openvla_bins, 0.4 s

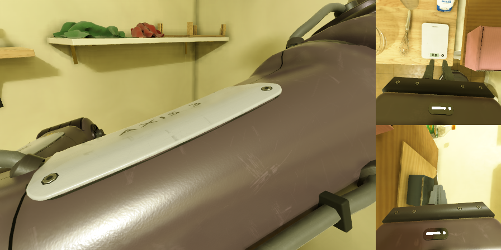R -52 32 953, -92 20 34, -31 -89 -32, 0. L -229 237 509, -23 75 62, 70 -31 64, 20. Base. Camera 1472, 0 -91 -41

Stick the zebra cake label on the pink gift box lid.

130 157 62 127 126 127 0 144 102 161 117 130 117 7 128 128 128
